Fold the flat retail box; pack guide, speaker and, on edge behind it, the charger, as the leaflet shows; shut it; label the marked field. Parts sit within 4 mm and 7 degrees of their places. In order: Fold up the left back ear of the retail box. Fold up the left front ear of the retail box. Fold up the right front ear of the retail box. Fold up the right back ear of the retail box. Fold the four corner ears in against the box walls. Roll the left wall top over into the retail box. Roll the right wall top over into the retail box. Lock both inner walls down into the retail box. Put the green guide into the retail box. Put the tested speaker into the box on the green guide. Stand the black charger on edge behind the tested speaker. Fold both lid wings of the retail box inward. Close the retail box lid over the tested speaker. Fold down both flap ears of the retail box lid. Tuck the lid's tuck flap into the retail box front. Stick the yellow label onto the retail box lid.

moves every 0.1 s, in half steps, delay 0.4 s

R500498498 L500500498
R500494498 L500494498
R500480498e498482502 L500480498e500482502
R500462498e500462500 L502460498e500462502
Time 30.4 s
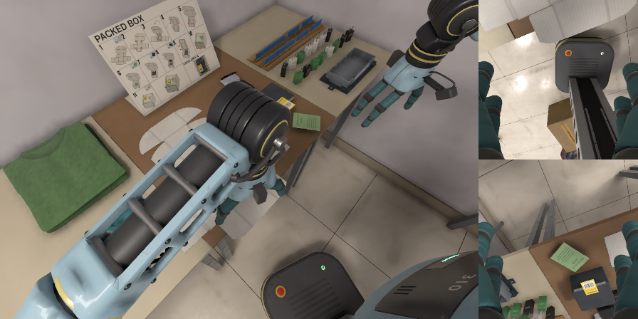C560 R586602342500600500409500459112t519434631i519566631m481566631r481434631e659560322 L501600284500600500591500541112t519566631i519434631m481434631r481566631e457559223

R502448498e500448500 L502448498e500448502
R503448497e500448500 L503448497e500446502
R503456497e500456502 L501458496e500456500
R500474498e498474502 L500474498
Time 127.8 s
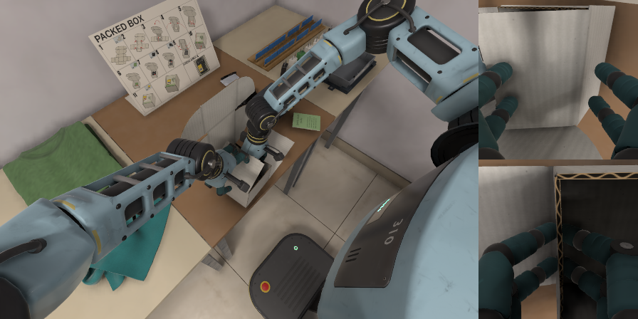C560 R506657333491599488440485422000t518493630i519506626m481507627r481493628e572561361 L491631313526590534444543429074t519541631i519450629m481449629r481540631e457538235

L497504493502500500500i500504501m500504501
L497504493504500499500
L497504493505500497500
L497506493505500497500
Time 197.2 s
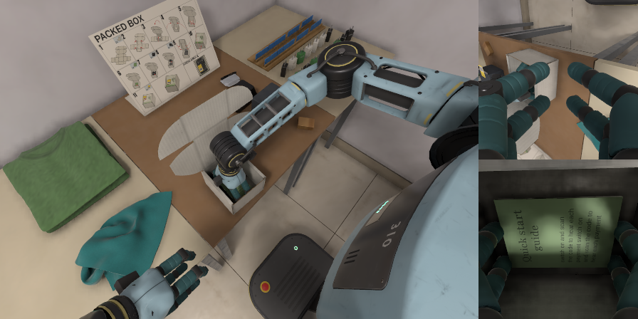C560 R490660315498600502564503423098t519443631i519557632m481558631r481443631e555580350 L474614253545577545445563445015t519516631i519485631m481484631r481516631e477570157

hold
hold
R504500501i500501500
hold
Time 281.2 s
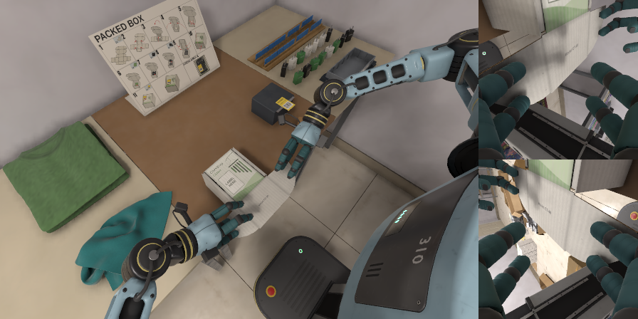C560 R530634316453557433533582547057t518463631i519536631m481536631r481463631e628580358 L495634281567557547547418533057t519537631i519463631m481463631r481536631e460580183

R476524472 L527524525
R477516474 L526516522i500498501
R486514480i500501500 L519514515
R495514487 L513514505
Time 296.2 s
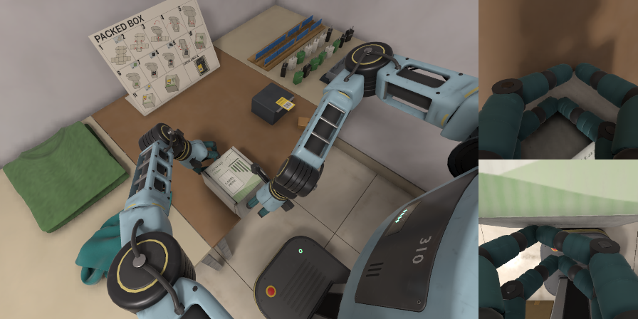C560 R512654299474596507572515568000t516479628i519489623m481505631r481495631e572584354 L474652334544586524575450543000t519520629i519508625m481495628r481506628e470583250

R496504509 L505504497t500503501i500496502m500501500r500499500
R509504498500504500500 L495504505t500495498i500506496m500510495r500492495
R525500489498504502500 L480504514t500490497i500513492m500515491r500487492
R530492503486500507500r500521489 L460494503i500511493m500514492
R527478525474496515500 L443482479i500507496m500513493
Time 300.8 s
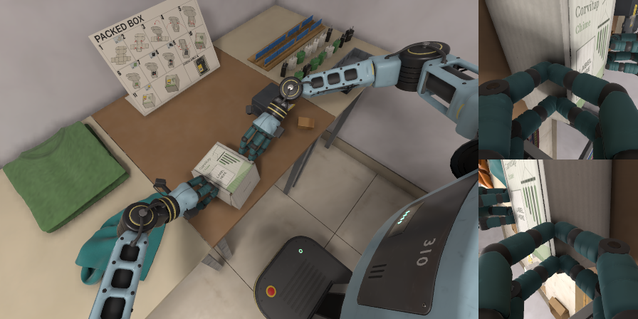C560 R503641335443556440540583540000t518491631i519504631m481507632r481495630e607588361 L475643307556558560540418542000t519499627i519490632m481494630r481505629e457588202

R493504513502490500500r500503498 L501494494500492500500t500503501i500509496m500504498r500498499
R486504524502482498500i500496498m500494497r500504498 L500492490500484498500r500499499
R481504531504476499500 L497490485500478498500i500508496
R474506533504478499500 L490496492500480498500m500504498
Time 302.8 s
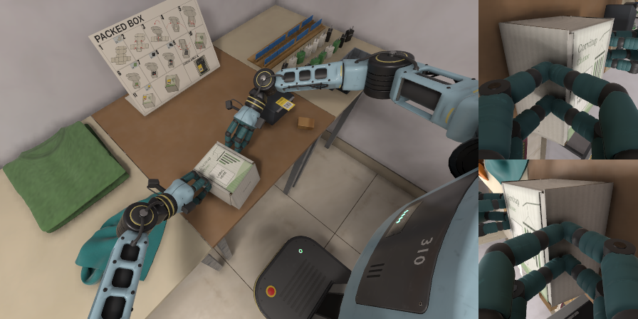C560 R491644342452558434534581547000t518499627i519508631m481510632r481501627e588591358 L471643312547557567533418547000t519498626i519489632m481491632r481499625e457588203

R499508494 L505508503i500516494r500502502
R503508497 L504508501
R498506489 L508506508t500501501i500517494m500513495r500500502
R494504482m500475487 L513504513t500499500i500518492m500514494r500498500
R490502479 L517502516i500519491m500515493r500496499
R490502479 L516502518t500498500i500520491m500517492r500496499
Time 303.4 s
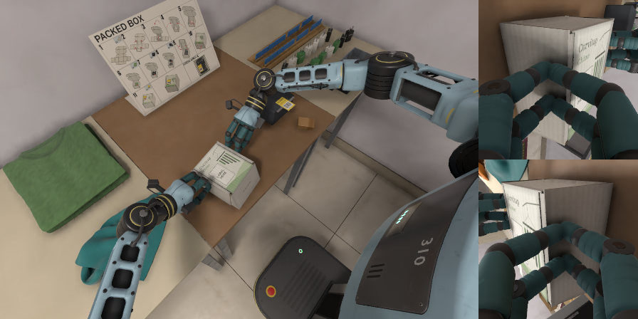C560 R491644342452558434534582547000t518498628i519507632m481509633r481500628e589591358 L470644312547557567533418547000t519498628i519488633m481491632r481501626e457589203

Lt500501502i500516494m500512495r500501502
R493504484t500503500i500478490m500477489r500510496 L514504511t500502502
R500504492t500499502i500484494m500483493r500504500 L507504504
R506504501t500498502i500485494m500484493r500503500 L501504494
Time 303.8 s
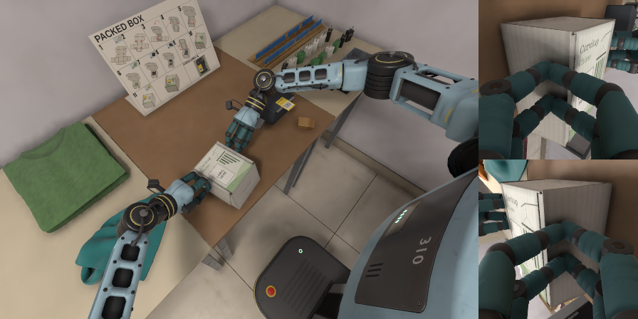C560 R491644342452558435534581547000t518499627i519508632m481510633r481502627e589591358 L470643312547557567533418547000t519496627i519488633m481490632r481499626e457588203

R510504508t500499501i500486494r500503499 L497504487
R527498506t500502500i500485493m500482492r500505497 L482502488i500517492m500513494
R566488490t501505498i500485492m500481491r500507496e562484516 L452498495498502502500t500498499i500517492m500514494r500496499
R598480473504500499500t501506497i500485492m500480491r500509496 L428498508495504503500t500496498i500517492m500514494
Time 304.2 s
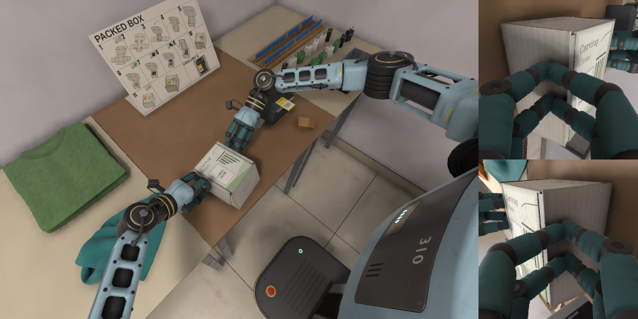C560 R491644342452558434534582547000t518498628i519508633m481511634r481501629e589591358 L470644312547557567533418547000t519498628i519488634m481490632r481500627e457589203

R610482459514502493500t500507497i500484491m500480490r500510495 L427504523490510510500t500495497i500519491m500515493r500492496
R598488454525504489500t500508496i500483490m500478489r500511494 L442510532484514517500t500494497i500520490m500516492r500490495
R574496453534506485500t500509496i500481490m500477488r500512494 L455512535479518520500t500494497i500521489m500517491r500489494
R551500454539508482500t500508496i500483491m500479489r500511494 L466512533477518521500t500493496i500522488m500518490r500488493
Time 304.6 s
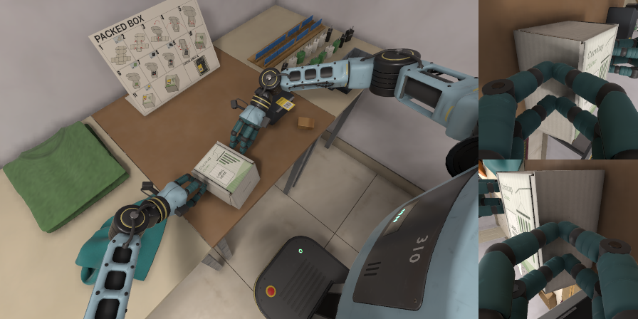C560 R500643341452559435534581548000t519495630i519506632m481510633r481500629e599589360 L463644311548558566534419547000t519501629i519490633m481493632r481504629e457589204

R536504457541508483500t500501500i500493497m500489495r500501500 L470512532477518521500t500492496i500523487m500519489r500487493
R530504458541508483500t500499500i500495497m500491496r500499500 L472512533478518524500t500497499i500516492m500512494r500493497
R530504460541508483500 L476514534478518524500t500502501i500509496m500505497r500501500
R528504459541508481500m500492496 L485512540479516522500i500508496m500504498
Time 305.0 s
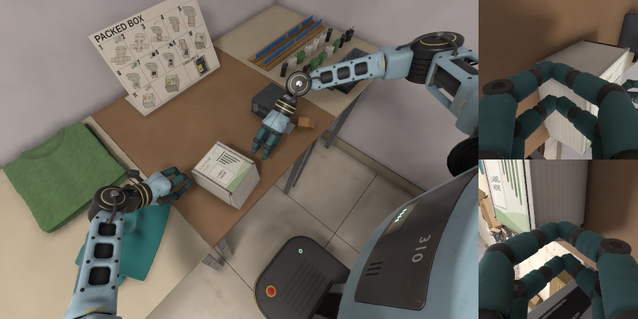C560 R515642334455573449542568561000t518495630i519506632m481509633r481500629e613581362 L454646317548569554546428551000t519500629i519491633m481493632r481504629e458588219

R527506461543510481500 L503512550481514520500t500501500
R522510456543510483500 L524510559484512517500m500504498
R516514446543510483500e416498502 L542508561t500501500
R502520437538508484500m500494497r500503498e390506496 L555504557i500507497
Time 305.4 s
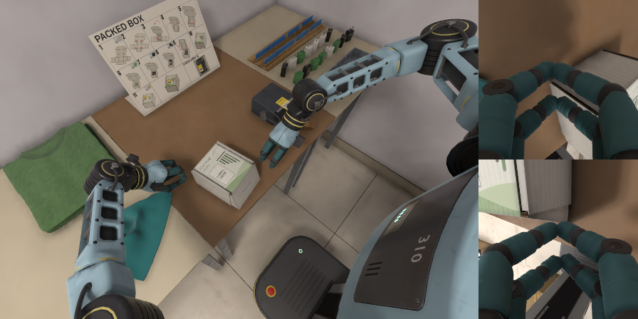C560 R520644327462588472552546572000t518493630i519506631m481508633r481496630e612576362 L449649323544581539560441554000t519502630i519491633m481493631r481506630e462585237

R478528425527506490500e374518484 L559504548
R458532421516504493500r500503498e377528474 L558504536
R442528432e392524470 L549504517i500506497
R444522450i500496498r500503499 L538504502
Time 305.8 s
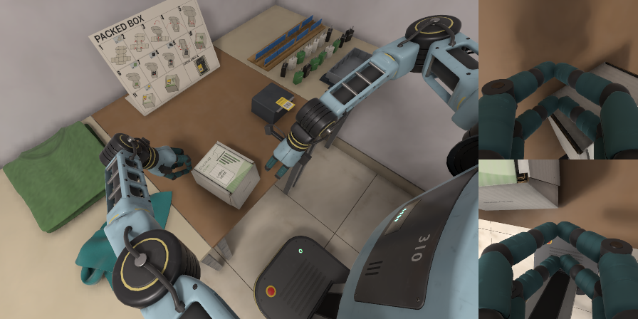C560 R523646321470595494559523577000t518493630i519506631m481508632r481495630e605575363 L453651332540586531567449554000t519503629i519491632m481494631r481507630e471584251

R456514476 L524502495
R474510496m500495498r500502499 L514500493
R484506507 L507498495
R490506508
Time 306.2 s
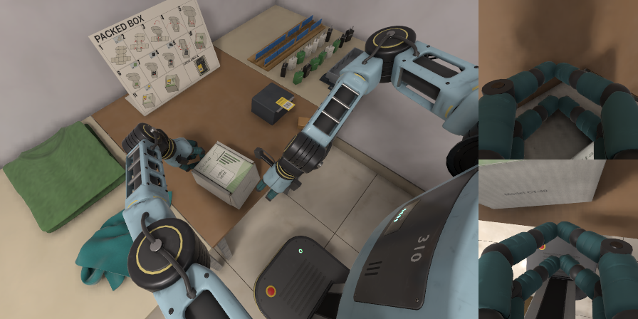C560 R514651308474596505562513578000t518493630i519506631m481507632r481495630e580579358 L463652338539587531567450554000t519504629i519492632m481494631r481507630e473585254

R490506508
R490506506
R488504508 Li500505497
R486506509 Lt500500499
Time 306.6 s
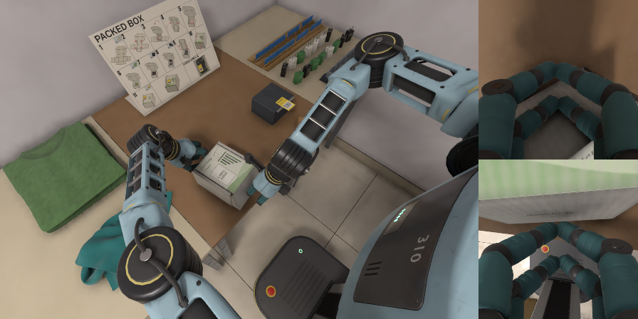C560 R510653308474596504561513578000t518493630i519506631m481507632r481494630e577580357 L465652338539587531567450555000t519504629i519492632m481494631r481507630e472585252

R485506511t500504498i500490495m500490495r500508496
R483506513t500509495i500483491m500482490r500516492 Lt500501500
R483504513t500511495i500481490m500480489r500518491
R481504512m500480489r500518491
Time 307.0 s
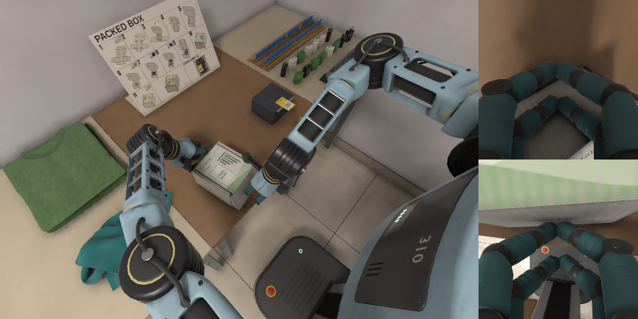C560 R509654308474596504561513578000t518493630i519506631m481507632r481494630e577581357 L464652337539586531567450555000t519504629i519491632m481494631r481507629e472585252

hold
Rm500479489r500518491 Lm500504498
Rt500511496
Ri500481491 Lr500501500
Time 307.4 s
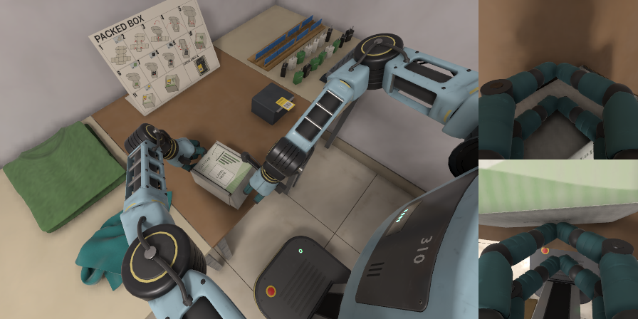C560 R508654309474597504562513578000t518494629i519504630m481506631r481496629e576581357 L464651338540586531566449555000t519505629i519492631m481493631r481506629e473585253

Lt500499500m500504498
Rt501511495m500478488r500519490
hold
R490504508
R497504503
R507504497 L511508498
R517504489 L508506500
R522504486 L504506499500498502500
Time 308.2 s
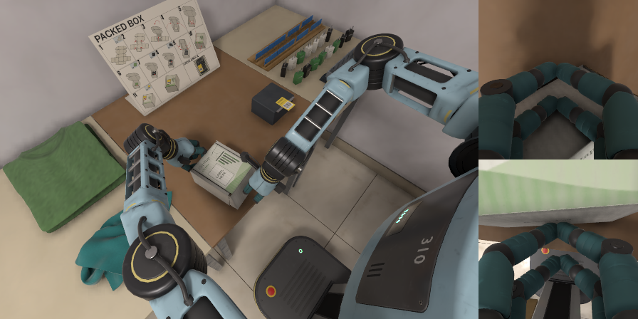C560 R508654309474597504562513578000t518494630i519504630m481507632r481497630e576581357 L464651337540586531566449555000t519505629i519492631m481493631r481506628e473585253

R519502490500498500500i500480489 L499508496498484500500
R512502494 L492510490495472497500r500499500
R507502497500496500500 L489514487494464492500
R504504499 L491514486494466492500
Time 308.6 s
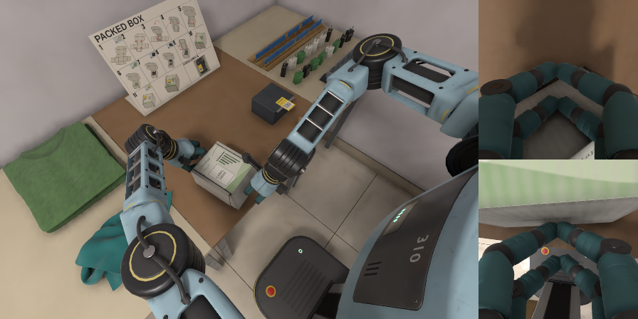C560 R510655308474596504562513578000t519494630i519505631m481507632r481497630e577581357 L464652338540586531566450555000t519505629i519492631m481494630r481507629e473585253

R502506500 L499514485494470492500r500498499
R500508500 L507510487494478492500
R498508502i500481489m500478488r500518490 L508504492497486495500m500503499r500497499
R495506505t500506497i500488493m500485492r500511494 L505500495498494498500
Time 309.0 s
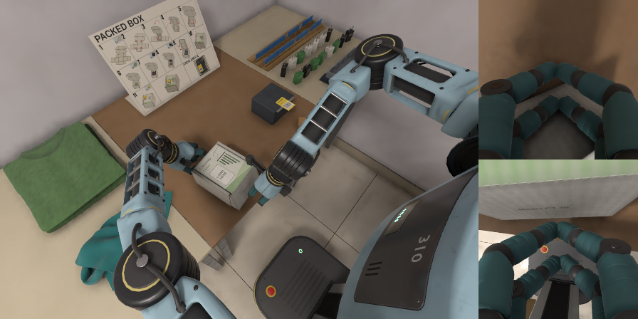C560 R511655307473596504560513579000t519494630i519504631m481507632r481497630e578582357 L462654337537586534555450567000t519505629i519492631m481494630r481508630e471586250

R490506506t500501500i500496498m500494497r500503499
R488506508t500500499r500502499
R486506509t500500499i500496498m500494497
R483506513t500505498i500491496m500488495r500509496 Lm500504499
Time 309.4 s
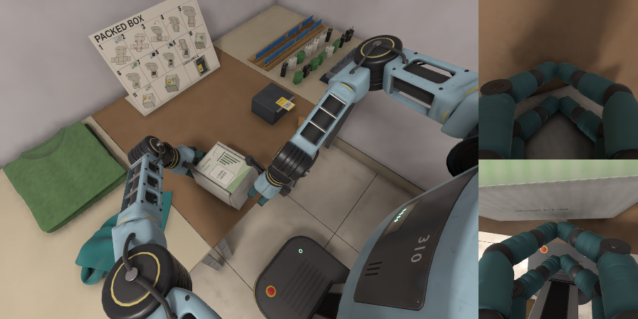C560 R511656308473596504560514579000t519494630i519504631m481507632r481497630e578582357 L463656335536586536544450575000t519505629i519492631m481494630r481508629e468586246

R478506514t500510496i500484492m500481490r500516491
R476506515t500512495i500481490m500479488r500519489
R476506515
R474506517
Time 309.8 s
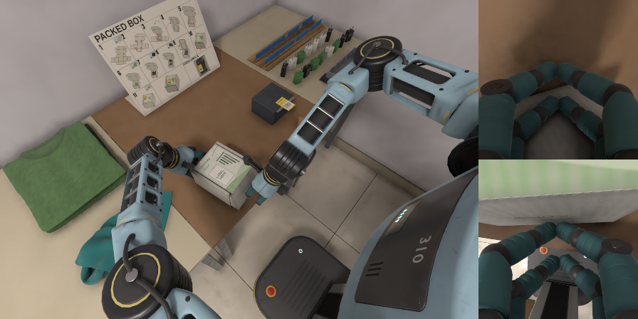C560 R509657309474596504560513579000t518492630i519505630m481507632r481495631e577582357 L462656335536586536544450575000t519505629i519492631m481494630r481507629e468586246

R472506516m500479489
R472506516r500519490
Rt501512495
Rm500478488
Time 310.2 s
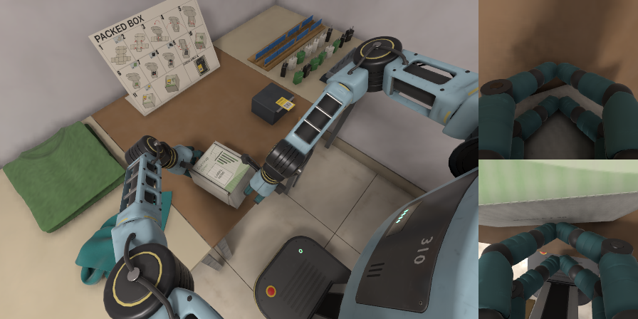C560 R508657310474597503560513579000t518493630i519504630m481506631r481496630e577582356 L461655335535586537544450574000t519505629i519492631m481494630r481507630e468586247

hold
hold
R483506511i500480490 Lr500497499
R490506506
R498506502
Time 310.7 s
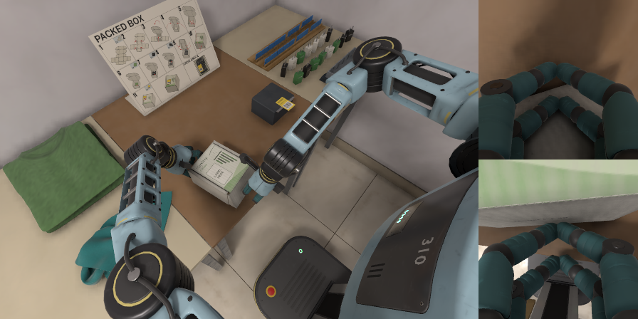C560 R508657310475597503561513579000t518494630i519505630m481506632r481496630e577582356 L460655335534586537545450574000t519505629i519492631m481494630r481507630e468586247

R505506497 L521506497
R510506492 L519504498
R514504491 L515502499
R519500488t500511495 L505498503
R522496484 L497496505i500504498
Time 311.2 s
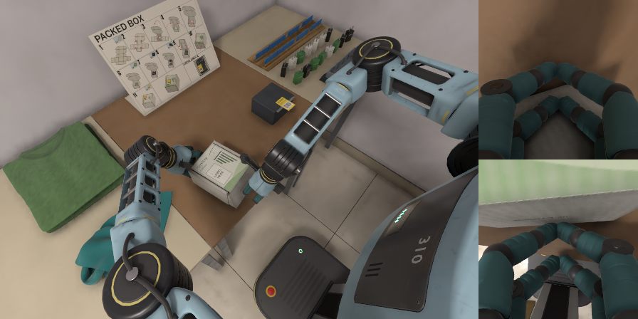C560 R508658310474596504560513579000t518494630i519505630m481506632r481496630e577583357 L461656335535586537544450574000t519505629i519492631m481494630r481507630e468586247

R517496487 L493496505
hold
hold
hold
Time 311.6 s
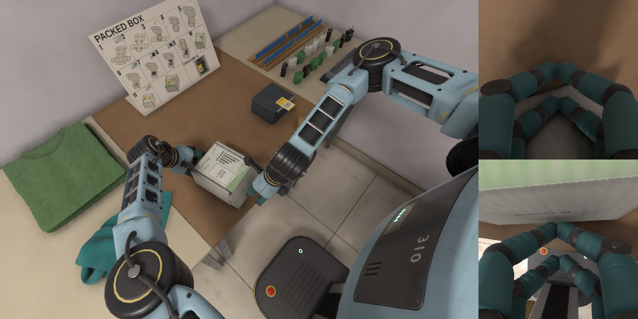C560 R511658308473596504560514579000t518494630i519504631m481506632r481496630e578583357 L462656336536586536544450575000t519505629i519492631m481494631r481508630e469586248

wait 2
Rt500509496i500485492m500482491r500515492
Rt500502499i500495498m500493497r500505498 L501498496
Rt500501499i500496498m500494497r500504498
Rt500501499i500496498m500494497r500503498
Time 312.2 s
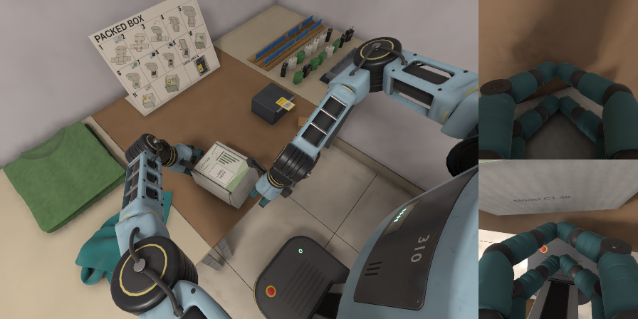C560 R512657307473596504560514579000t518494630i519504631m481506632r481496630e579583357 L461656337536586536544450575000t519505629i519492631m481494631r481508630e470586249

Ri500496498m500494497 L503498497
hold
Rt500502499
R515488505t500498501i500501500m500499499r500500499 L490490490502502502500t500504501i500500499m500500499r500500501
R539470519t500481503i500519503m500518502r500481503 L468476478507506504500t500522504i500482503m500482503r500517503
R557454531498498502500t500464502i500537502m500538501r500461502e569462530 L449464464511508505500t500540502i500462502m500464502r500535502
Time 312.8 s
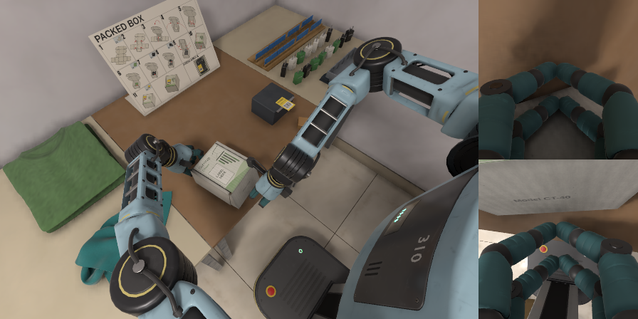C560 R512657307473596504560514579000t518492630i519505631m481507632r481494630e579583357 L461656336536586536544450575000t519505629i519492631m481494631r481508630e470586248

R563448539491498502500t500463499i500542499m500542499r500458500 L441460452516508504500t500540500i500459500m500459500r500539500
R555452537483498502500t500475498m500530498 L446464439519504498500e459488429
R540464534474498504500t500489498m500515497 L455472428522500495500t500511498i500486497
R522474530470496506500i500506499m500505499r500495499 L467478419523496489500t500503499m500494499
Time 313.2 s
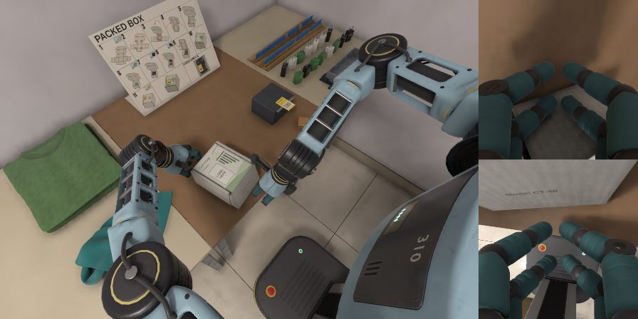C560 R517653310473596503560514579029t518474633i519520634m481521633r481479633e585580360 L456653334536585538547448572032t519526633i519477634m481480633r481521633e467585245

R513484525468496507500 L480482416524492485500i500499499
R505486524467496509500 L500484416522492482500t500499500
R503490521467496509500t500501500 L527484424520494482500i500501500
R501490521467496509500i500499500m500499500r500501500 L552486434517496481500
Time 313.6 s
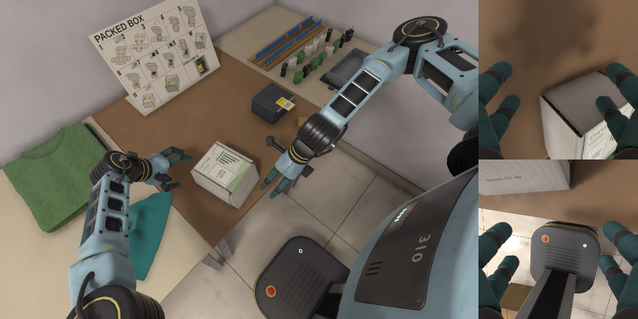C560 R525646316470595490558526577083t518450631i519549631m481550631r481450631e603575363 L447647322537579548546439564085t519551631i519450632m481452631r481548631e459583229

R501492521467496509500 L570488446512498482500
R501492521467496509500 L578490454510500482500t500499500i500501500
R502492519467496509500 L581490459508500481500
R502492519467496509500 L583490459508500481500
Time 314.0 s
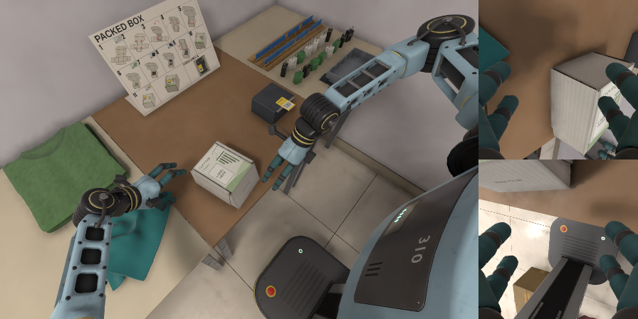C560 R525644320466589471554544572083t518450631i519550631m481550631r481450631e613575362 L450644309542569559537427558084t519550631i519450631m481451631r481549631e456585209

R502492519467496509500 L583490461506500481500
R500492518467496509500 L580494465506500483500
R500494518468494507500 L578498470506500483500e507496467
R496496518466496507500 L575502478505500485500e507502477
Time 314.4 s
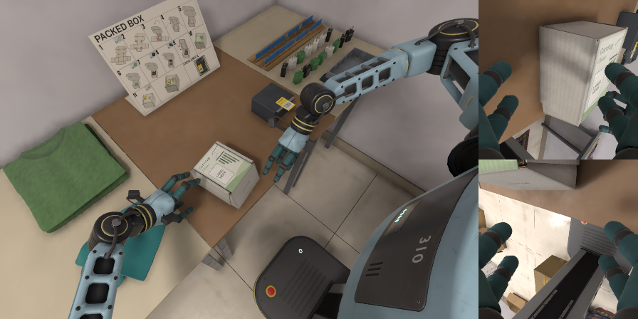C560 R525643322463581455550558564082t518451631i519549631m481550631r481451631e617576362 L462642302547562563530422554083t519549631i519450631m481451631r481549631e457585199

R488498516466496507500 L571504485504500484500
R477504511468498507500 L565506492503500486500
R466510505470500506500 L558510497503500486500
R455516498473502502500 L555512500501500488500
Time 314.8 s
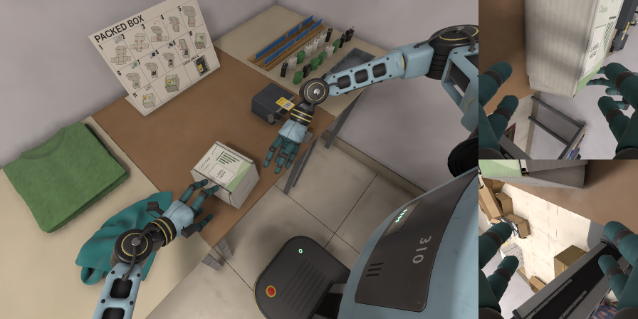C560 R525642326461569438545572552082t518451631i519549631m481549631r481451631e620579361 L476641297552554566522417551083t519549631i519451631m481451631r481549631e459585190

R450520493476502499500 L555512502501500488500
R456518494484502498500 L544510504500500490500
R475510494492502500500 L528506502501500494500
R493504496
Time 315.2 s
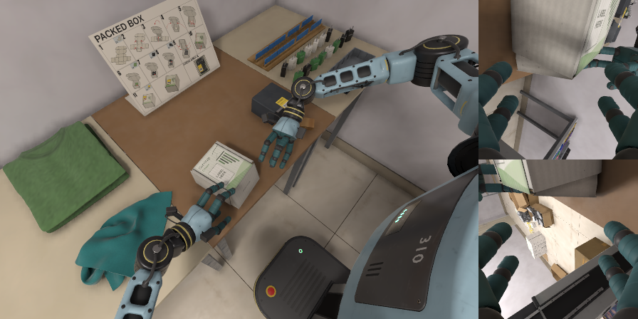C560 R520643327460552424542584535082t518451631i519549631m481549631r481451631e613586361 L488643295557548567514415550083t519549631i519451631m481451631r481549631e460587188

hold
hold
hold
hold
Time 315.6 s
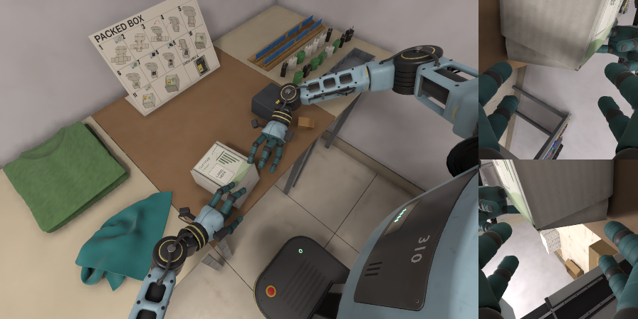C560 R514645327460546421543586528082t518451631i519549631m481549631r481451631e606590360 L494644296559545567510414550083t519549631i519451631m481451631r481549631e461589189

hold
hold
hold
L500500500
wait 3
R492510490500502500500 L508512510500502500500
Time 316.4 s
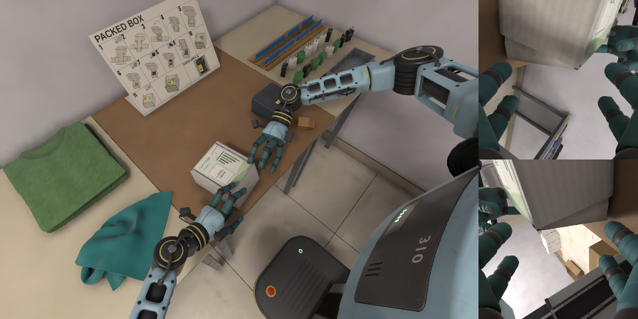C560 R514645326459546421543586528082t518451631i519549631m481549631r481451631e607590360 L494644296559545567510414550083t519549631i519451631m481451631r481549631e461589189

R486522480 L514524522
R483526476498502500500 L515526524500502500500
R488520481 L512520519
R491512484 L511514515
R493508484 L511508513
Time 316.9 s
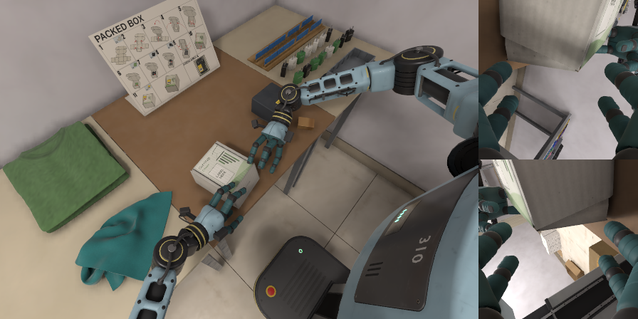C560 R513646326459546421543586528082t518451631i519549631m481549631r481451631e605591360 L494646297559545567510414550083t519549631i519451631m481451631r481549631e460591191

R493506486 L510506510
R495506487 L510506510
R494506488500500500500e487498501 Li500502500
Re489498502 Li500502501
